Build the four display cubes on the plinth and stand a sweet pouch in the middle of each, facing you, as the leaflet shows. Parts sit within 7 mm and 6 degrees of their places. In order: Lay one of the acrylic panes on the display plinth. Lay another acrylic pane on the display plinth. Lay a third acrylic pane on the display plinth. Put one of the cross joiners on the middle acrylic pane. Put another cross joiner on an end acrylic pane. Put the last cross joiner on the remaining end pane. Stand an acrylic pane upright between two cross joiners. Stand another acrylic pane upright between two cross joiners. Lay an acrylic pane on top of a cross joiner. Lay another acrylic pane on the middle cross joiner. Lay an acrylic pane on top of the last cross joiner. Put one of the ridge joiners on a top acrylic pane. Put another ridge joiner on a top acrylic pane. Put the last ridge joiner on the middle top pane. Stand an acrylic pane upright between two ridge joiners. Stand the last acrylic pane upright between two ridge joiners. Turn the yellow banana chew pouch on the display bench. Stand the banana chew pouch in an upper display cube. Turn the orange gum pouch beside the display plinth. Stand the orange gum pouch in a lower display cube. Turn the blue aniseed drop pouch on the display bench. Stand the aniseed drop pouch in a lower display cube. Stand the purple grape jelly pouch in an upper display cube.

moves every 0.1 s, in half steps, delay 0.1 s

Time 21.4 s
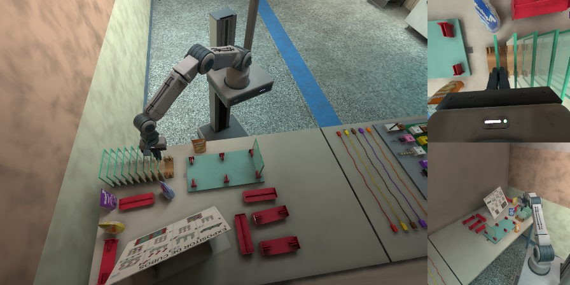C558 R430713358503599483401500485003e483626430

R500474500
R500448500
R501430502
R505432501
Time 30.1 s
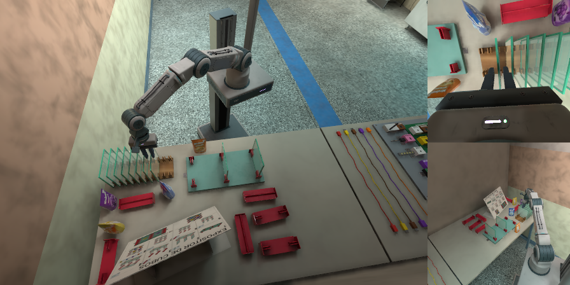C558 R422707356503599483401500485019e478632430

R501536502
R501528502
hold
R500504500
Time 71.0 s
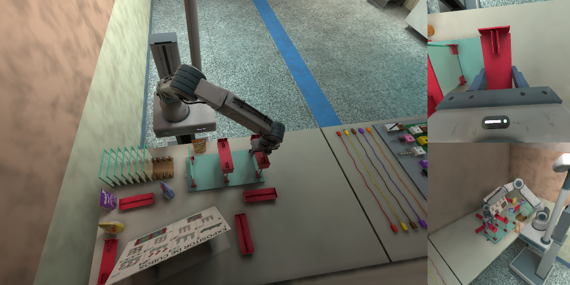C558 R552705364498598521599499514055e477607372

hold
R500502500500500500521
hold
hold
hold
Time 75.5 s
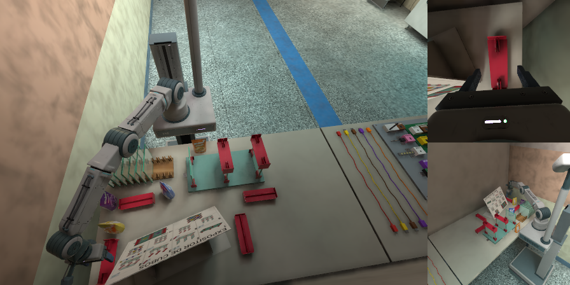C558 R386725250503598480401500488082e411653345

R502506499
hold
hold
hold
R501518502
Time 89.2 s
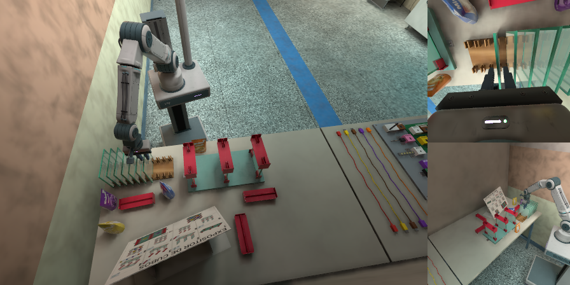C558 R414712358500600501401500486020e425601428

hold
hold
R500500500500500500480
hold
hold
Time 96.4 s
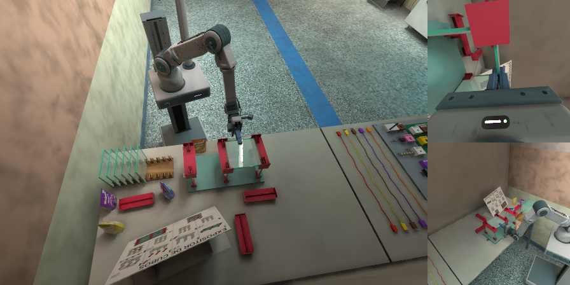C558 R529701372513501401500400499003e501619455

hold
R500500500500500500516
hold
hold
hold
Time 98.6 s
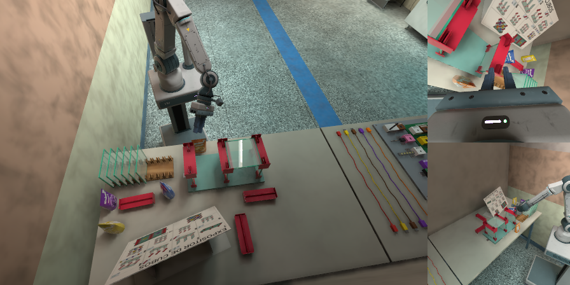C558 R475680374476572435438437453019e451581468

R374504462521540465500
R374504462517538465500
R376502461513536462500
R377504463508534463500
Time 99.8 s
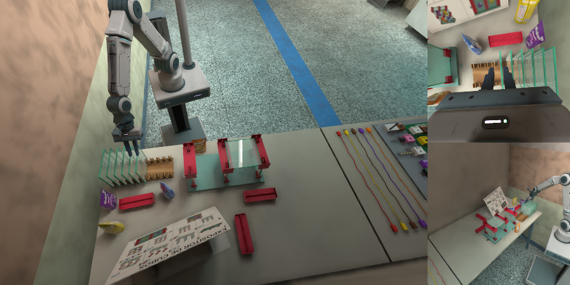C558 R406695352506587452401499486019e411589448

R502528499
R502510499499500498500
R500502500
hold
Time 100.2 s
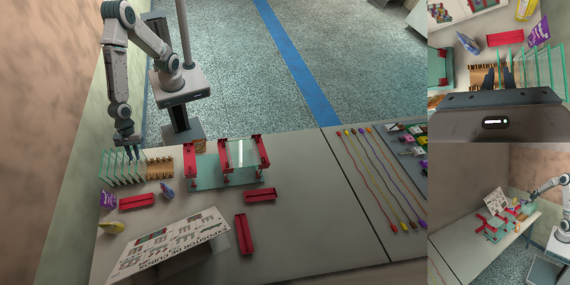C558 R406701352507587450401500486019e408591446

hold
R502514503
R499530505502500499500
R498542504
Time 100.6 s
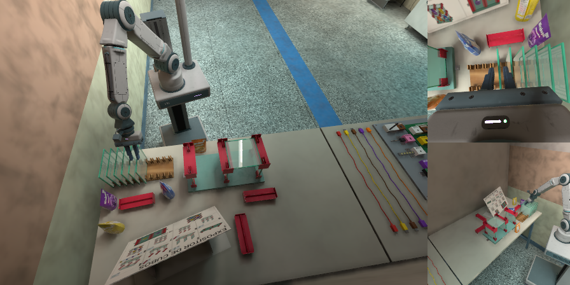C558 R406703353507587451401500486019e407592445

R499544503
R499538503
R498528501
R500514500
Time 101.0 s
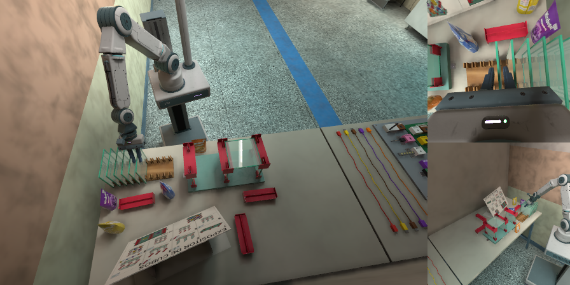C558 R406711353508587451401501486019e404595441

R502506499
hold
R500500500500500500480
hold
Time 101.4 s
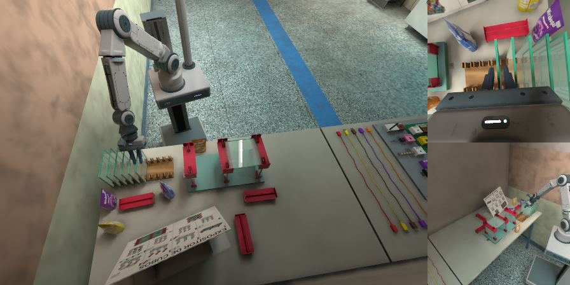C558 R406712353508587451401501486017e404595440

hold
hold
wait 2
R500474500
R500448500
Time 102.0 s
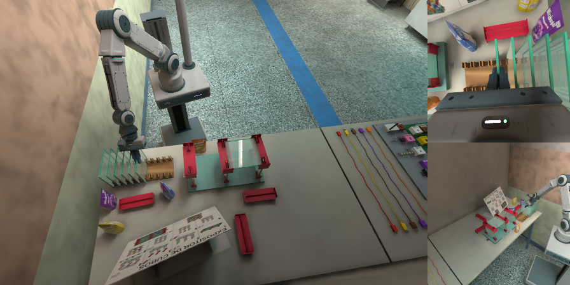C558 R406711353508587451401501486003e404595441

R502426499498504497500
R506418499498510492500
R518408487492526482500
R533402476485540474500
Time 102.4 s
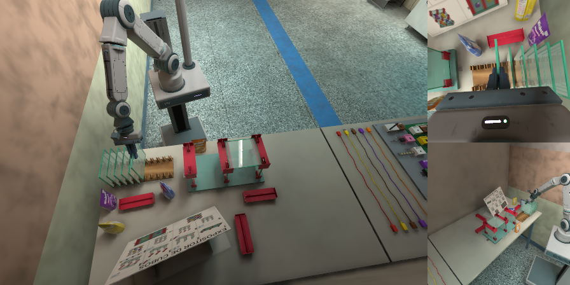C558 R407697352509586450401505491003e408590447

R542406469479550468500
R546414464476554467500
R548424463475554466500
R551432464474554467500
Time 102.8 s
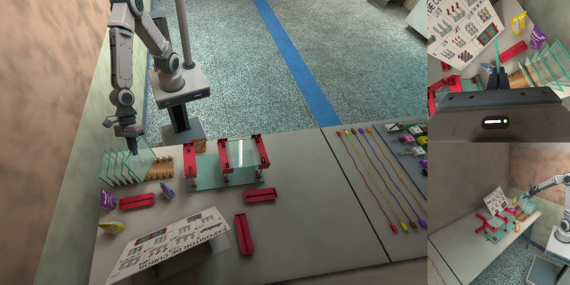C558 R417676345505574433409532528003e419583457

R553442467472552468500
R558448468470550469500
R567458472467548468500
R577464478465546467500
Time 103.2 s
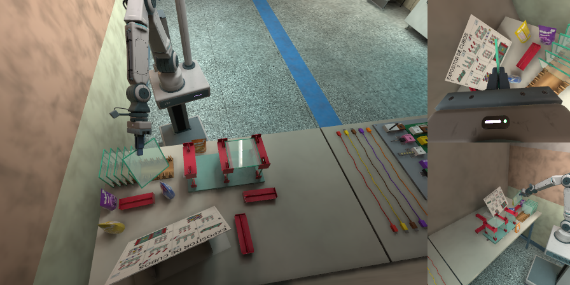C558 R426666339495561421431555547003e429582459

R587480493464544466500
R596494509462542467500
R599510530460538468500
R598524549460534468500
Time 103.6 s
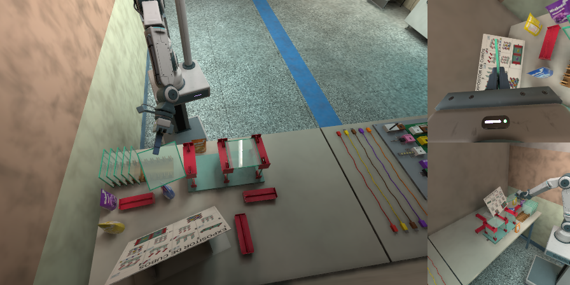C558 R444663339480541411463581546003e438583457

R590534563459528466500
R584542569457524465500
R581548571454520464500
R581552571455518466500
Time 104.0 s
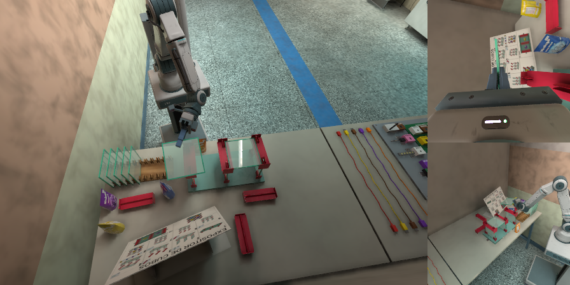C558 R463671352469520407492597524003e449587451

R579558567467510480500
R577564564481504495500
R563560549490502506500e571562463
R548556530492502507500
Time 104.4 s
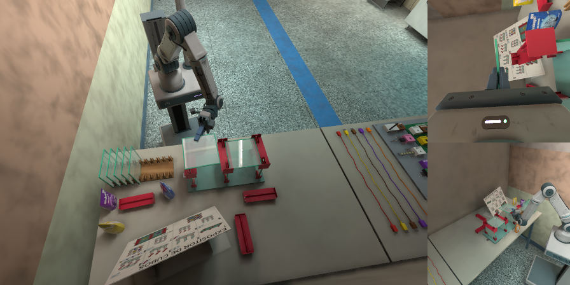C558 R481684367465504406503600503003e470602440

R528546504494502506500
R514538487
R504522484
R499508491498500501500
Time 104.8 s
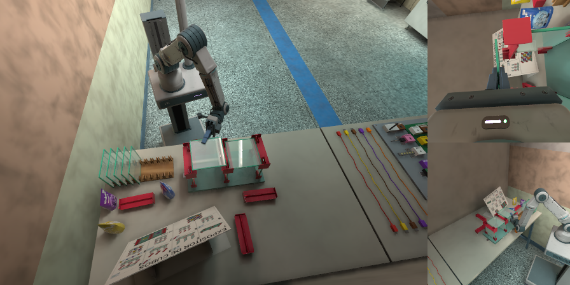C558 R485693366464501407500600500003e476610434

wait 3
R500500500
hold
R501500502
R499502503
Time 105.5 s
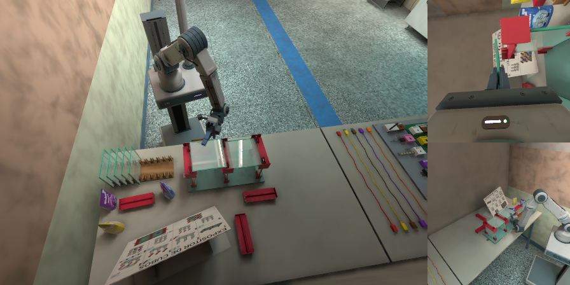C558 R485693366464500407500600500003e476611434

R498504504500502500500
R499506503
R500508500
R500510500
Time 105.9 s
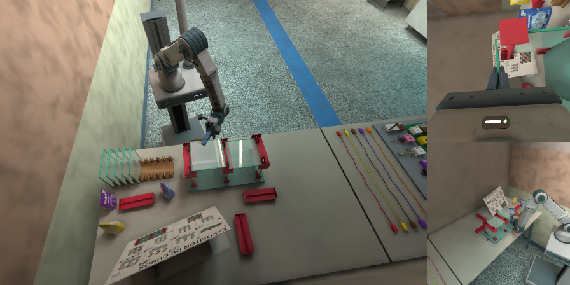C558 R485694367463500407500600500003e477611434

R500512500
R500512500
R500510500
R498510501
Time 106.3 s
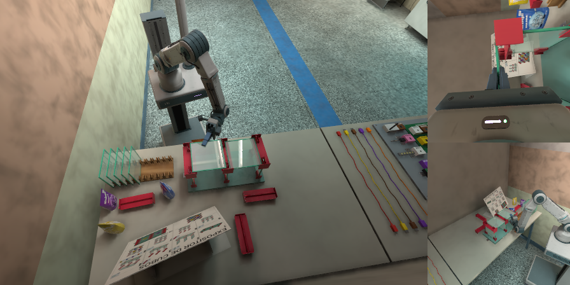C558 R485696367463500407500600500003e478613433

R498512501
R500512500
R500512500
R500510500
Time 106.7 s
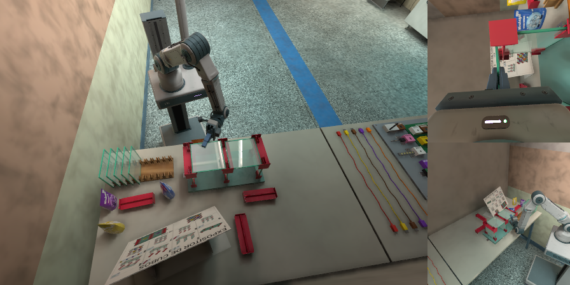C558 R484699367463500407500600500003e479615432

R500510500
R500510500
hold
hold
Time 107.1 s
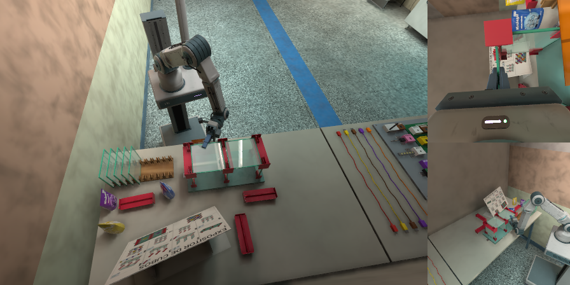C558 R485701367463500407500600500003e480617431

hold
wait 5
R499500498500500500516
hold
hold
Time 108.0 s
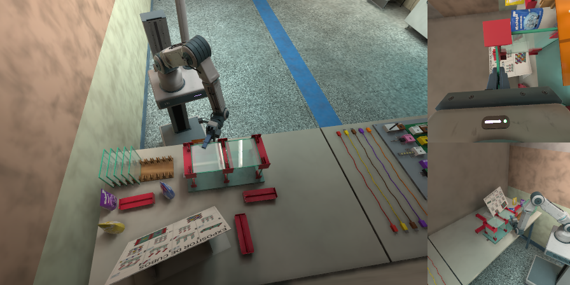C558 R484701367463500407500600500008e480617431

hold
R498500513
R496500537
R494498557
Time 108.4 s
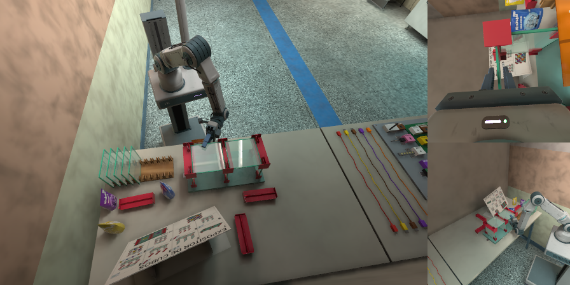C558 R484701367463500407500600500019e480617431

R492496562504500502500
R491486552507500505500
R493466532514502508500
R495444507518500511500
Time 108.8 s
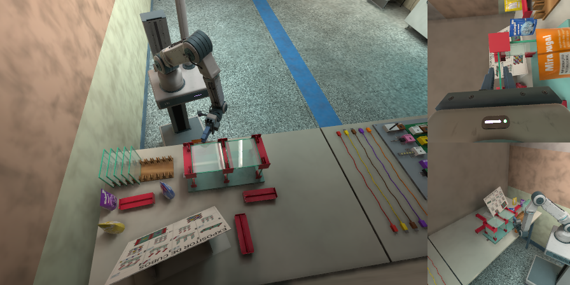C558 R483699380463503407497600504019e479611437

R494428482519498509500
R491430468525496511500
R483444463531494514500
R473460462539488519500
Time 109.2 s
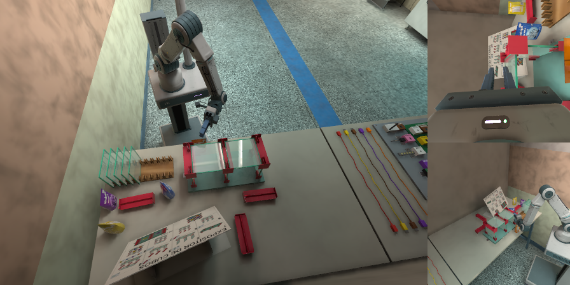C558 R482687377464513408491598517019e470599444

R459470454546482524500
R442482444551474528500
R424494438552468530500
R410510437550462531500
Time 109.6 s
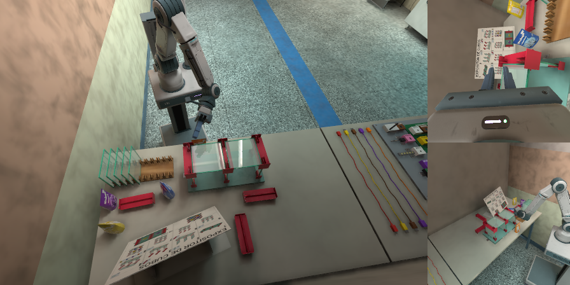C558 R474681367470536412472585544019e453587453

R397522442546456531500
R387530450544452532500
R384532459540450532500
R382530469535446533500
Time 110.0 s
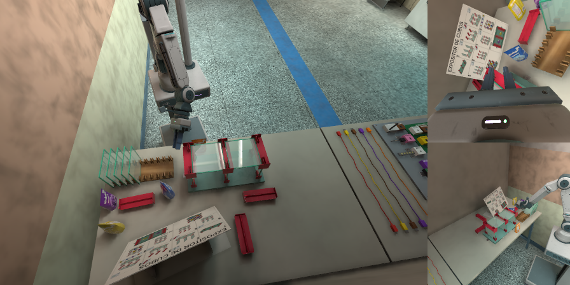C558 R450685354486562423436554554019e438584455

R381528479534444534500
R380520489533444532500
R383514499531444533500
R385514505530444531500e455512478
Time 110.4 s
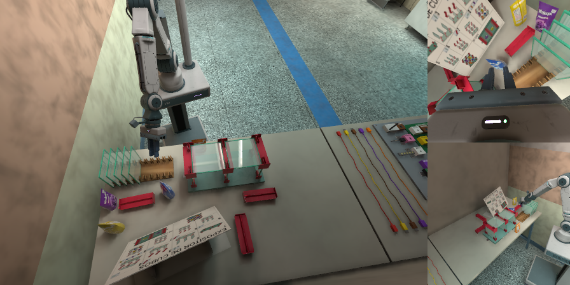C558 R428690350497575434411528536019e431584452

R386514511531444528500e456516472
R396518512529448522500e459520469
R415524513526458517500e464522466
R445532509520472511500
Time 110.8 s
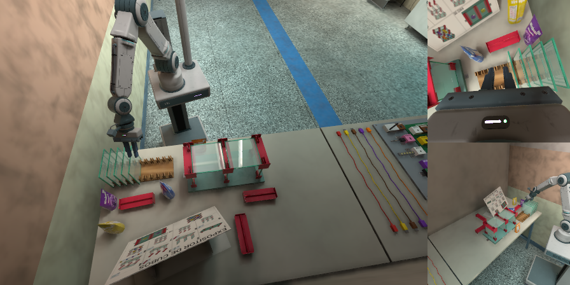C558 R405692351504587452400505501019e421587447

R474542503515484505500
R492540502508492502500
R498524501
hold
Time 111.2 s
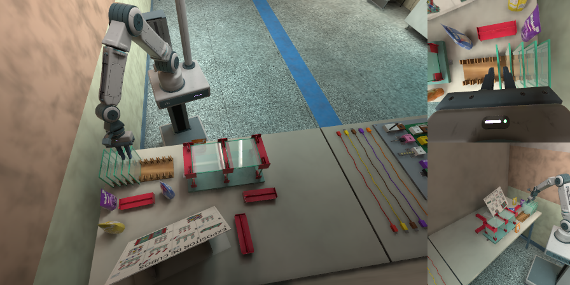C558 R397701352506593463401500486019e416592440

R503500501500500500500
R502500499
hold
hold
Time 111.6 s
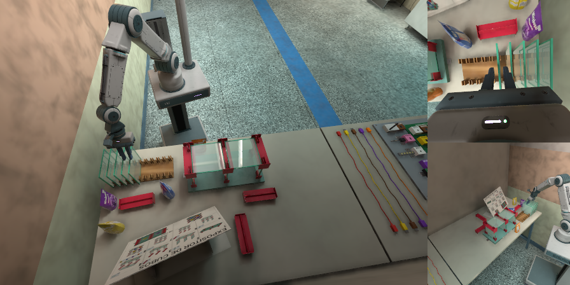C558 R397701353506593463401500486019e416592440

hold
R500514500
R500530500
R500542500
R500542500
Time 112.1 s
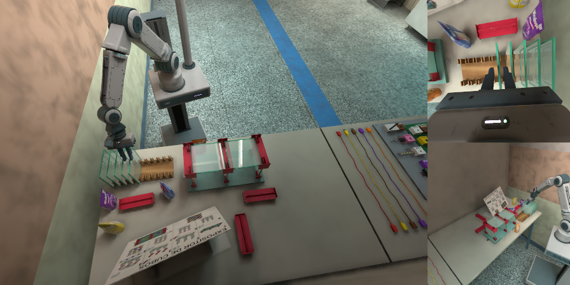C558 R397705352506593463401501486019e415594437

R500536500501500502500
R501528502
hold
R500504500
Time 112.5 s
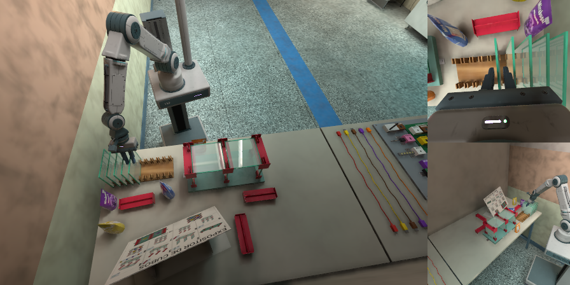C558 R398712353505593464401500486019e414596435

hold
R500500500500500500480
hold
hold
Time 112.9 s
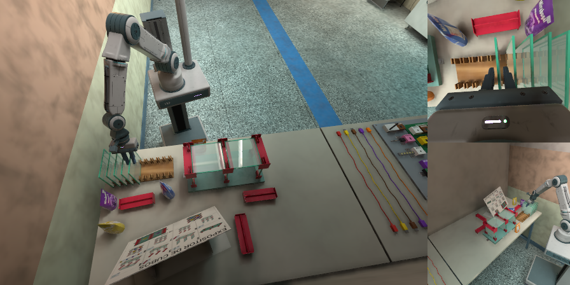C558 R398712352505593463401500486015e414597435

hold
R500500500
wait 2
R500474500
R500448500
R503428501
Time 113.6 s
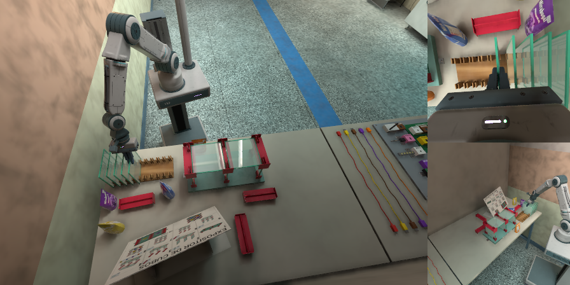C558 R398711352505593464401500486003e414596435

R508426502
R531426501
R557426502
R584424504
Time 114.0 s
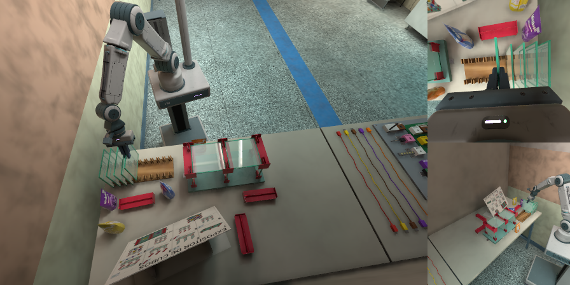C558 R400696353505593463401500486003e419590442

R598420505
R605422506
R607424505
R611430504
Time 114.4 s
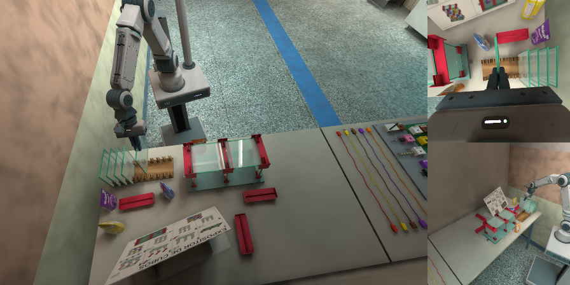C558 R419680354505593463401500486003e429584452

R614432505
R617436506
R617440506
R620446507
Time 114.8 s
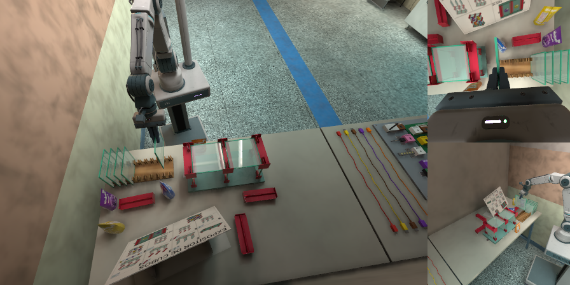C558 R443666355505593464401500486003e436582459

R623450505
R626456505
R626462505
R629470506
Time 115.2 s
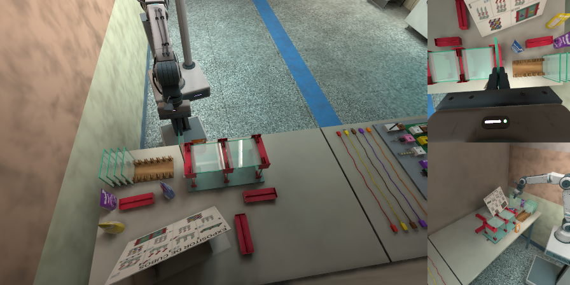C558 R468655356505593464401500486003e443582461

R629476506
R631480507
R631486507499500498500
R631494507
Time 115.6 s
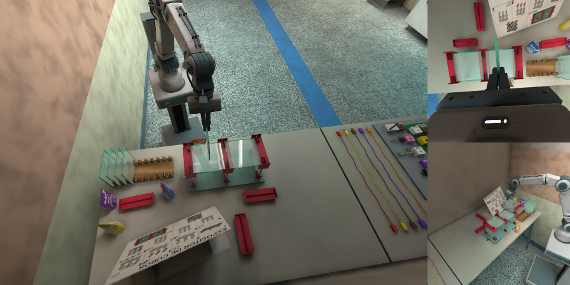C558 R495650358505593464401499486003e452585457

R630500505
R631508507
R631516507
R629522506
